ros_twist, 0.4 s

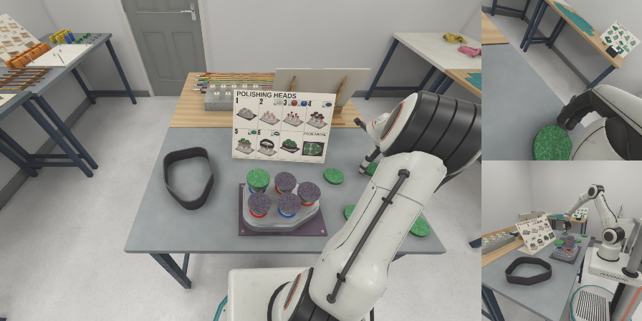R 576 -439 28, 0 1 -100, 28 -96 -1, 94, tips 21 9 177, 34 124 178, 9 124 178, -14 57 94, -30 55 84. Base. Camera 20 153 713, 66 -2 -75, -3 -100 0

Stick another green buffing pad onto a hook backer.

twist: {linear: {x: 0.000, y: 0.000, z: -0.014}, angular: {x: 0.00, y: 0.00, z: 0.00}}
gripper: {position: 0.086}
thumb: {thumb_x: 0.000, thumb_y: 0.012, thumb_z: 0.000}
index: {index_x: 0.000, index_y: -0.010, index_z: 0.000}
middle: {middle_x: 0.000, middle_y: -0.014, middle_z: 0.000}
ring: {ring_x: 0.000, ring_y: 0.000, ring_z: 0.000}
little: {little_x: 0.000, little_y: 0.000, little_z: 0.000}
cmd_vel: {linear: {x: 0.000, y: 0.000}, angular: {z: 0.000}}
